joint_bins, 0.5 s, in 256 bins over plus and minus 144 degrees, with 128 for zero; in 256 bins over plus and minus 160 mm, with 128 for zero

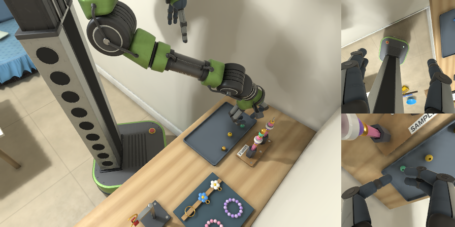R joints 12 0 71 28 -26 141, 526 -291 52, 15 -2 -99, -98 -10 -15, 22, tips 0 -20 129, 12 19 131, -12 19 130. L joints -29 -19 125 31 -78 130, 318 24 256, 2 -2 -100, 18 -98 2, 126, tips 0 75 145, 12 -74 147, -12 -74 147. Torso joints 842. Base. Camera 203 -733 669, 6 64 -77, 99 -13 -3

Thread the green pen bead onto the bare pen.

128 129 126 128 127 128 45 128 128 128 128 128 128 128 128 128 128 128 128 128 128 128 255 128 128 128 128 128 128 128 128 128 128 128 128 128
